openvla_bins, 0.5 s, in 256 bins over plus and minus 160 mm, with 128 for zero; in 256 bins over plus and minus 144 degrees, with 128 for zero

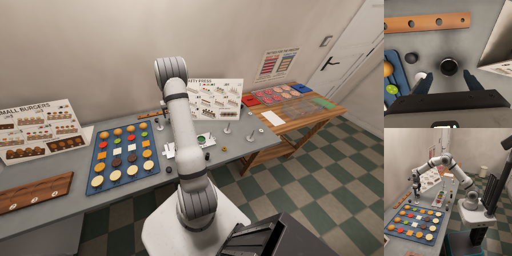R -152 -95 927, 0 68 74, 94 -25 23, 76. Base. Head -43 47. Camera 690, 0 -68 -73

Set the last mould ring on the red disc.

130 147 153 128 128 128 176 128 128 128 128 128
